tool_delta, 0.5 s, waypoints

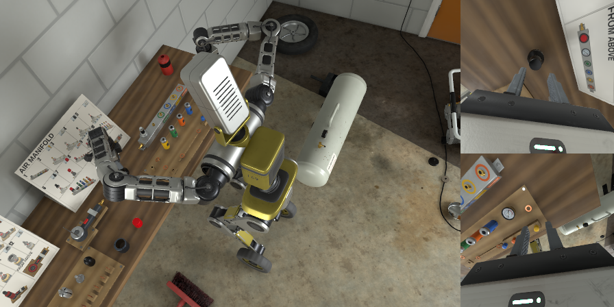R -248 1276 1184, 0 100 0, 73 0 68, 33. L -646 1341 768, 0 100 0, -40 0 92, 44. Base. Camera 2234, -10 86 50, 99 12 0

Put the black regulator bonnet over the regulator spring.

R500500500 L509493510500500491500 B500500500
